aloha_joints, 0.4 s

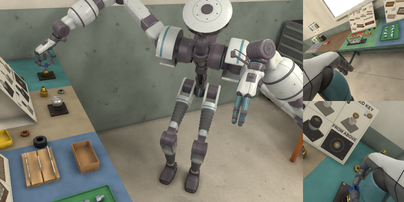R joints 79 131 -78 101 105 -25 19, 316 -908 886, 0 0 -100, 72 -69 0, 4, tips 24 39 133, 27 71 135, 9 55 79. L joints 104 52 -28 129 69 -115 53, 618 255 1081, 0 0 -100, -100 0 0, 119, tips 21 14 152, 30 -130 154, 6 -130 154. Torso joints 280. Base. Camera 1646 208 1675, -82 -25 -52, -34 94 8
[1.807, 0.916, -0.494, 2.250, 1.196, -2.008, 0.925, 1.00, 0.021, 0.014, 0.152, 0.030, -0.130, 0.154, 0.006, -0.130, 0.154, 1.370, 2.291, -1.357, 1.756, 1.831, -0.439, 0.332, 0.03, 0.024, 0.039, 0.133, 0.027, 0.071, 0.135, 0.009, 0.055, 0.079, 0.280, 0.000, 0.000, 0.000]

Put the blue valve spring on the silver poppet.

[1.808, 0.915, -0.495, 2.249, 1.194, -2.009, 0.925, 1.00, 0.021, 0.014, 0.152, 0.030, -0.130, 0.154, 0.006, -0.130, 0.154, 1.415, 2.278, -1.395, 1.706, 1.865, -0.459, 0.257, 0.00, 0.024, 0.045, 0.131, 0.028, 0.066, 0.133, 0.009, 0.055, 0.079, 0.280, 0.000, 0.000, 0.000]
